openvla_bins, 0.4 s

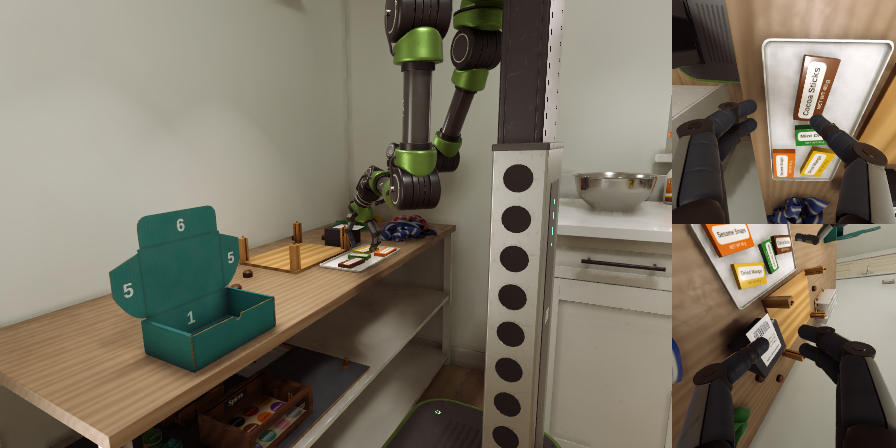R 164 -110 1733, -59 65 -47, -44 -75 -50, 32, tips 0 -25 146, 12 24 147, -12 24 146. L 92 70 1408, 9 96 26, -81 -8 58, 58, tips 0 38 146, 12 -38 147, -12 -38 146. Base. Camera 407, -3 -98 -18

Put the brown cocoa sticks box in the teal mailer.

128 128 128 128 128 128 65 128 128 128 128 128 128 128 128 128 108 157 143 128 130 128 116 128 128 128 128 129 128 128 129 128 128 128 128
